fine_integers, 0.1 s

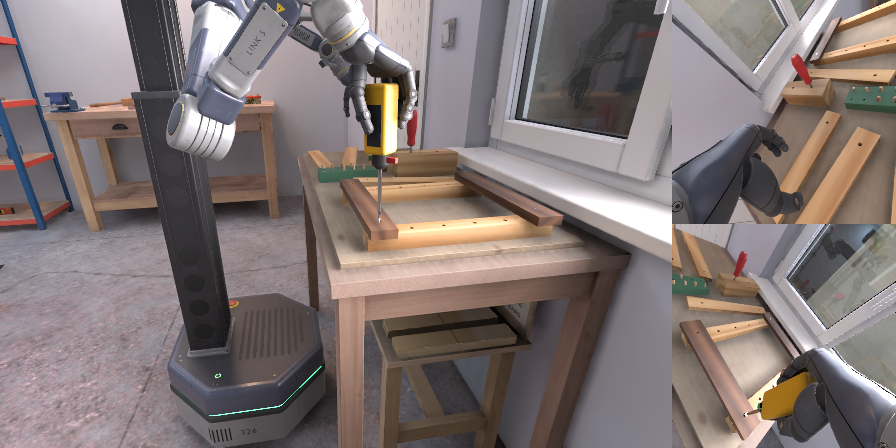R 325 -436 991, 6 -2 -100, 91 42 5, 35, tips 0 16 122, 22 63 124, 6 69 125, -13 72 122, -27 65 109. L 441 276 938, 0 0 -100, -82 57 0, 60, tips 15 -9 125, 23 -84 126, 6 -84 125, -10 -40 66, -22 -39 59. Base. Camera 167 -1022 1065, 13 91 -39, 99 -15 -2
32476,-43625,99100,16635,25898,291,3509,-48,1576,12217,2154,6281,12388,561,6888,12527,-1293,7201,12207,-2748,6515,10917,44105,27555,93849,14497,-27863,-41,6050,1520,-892,12459,2324,-8445,12583,638,-8439,12540,-981,-4042,6625,-2165,-3946,5914,0,0,0

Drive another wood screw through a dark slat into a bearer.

32473,-43639,98849,16716,25912,324,2014,755,3415,12084,2062,5432,12165,544,6321,12395,-1280,6872,12141,-2742,6525,10917,44111,27534,93857,14494,-27858,-34,6092,1525,-901,12460,2322,-8464,12583,635,-8457,12543,-981,-4045,6639,-2150,-3946,5917,-1,4,-3
